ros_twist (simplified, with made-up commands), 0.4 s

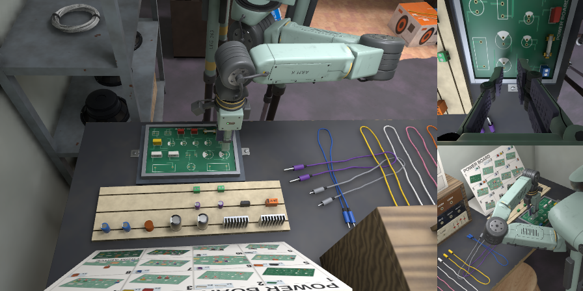R 573 -17 65, -1 1 -100, -97 -25 1, 21. Base. Camera 1051 11 694, -59 -5 -81, -18 98 6

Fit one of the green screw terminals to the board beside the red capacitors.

twist: {linear: {x: 0.203, y: 0.022, z: -0.002}, angular: {x: -0.02, y: -0.01, z: 0.02}}
gripper: {position: 0.021}
cmd_vel: {linear: {x: 0.000, y: 0.000}, angular: {z: 0.000}}
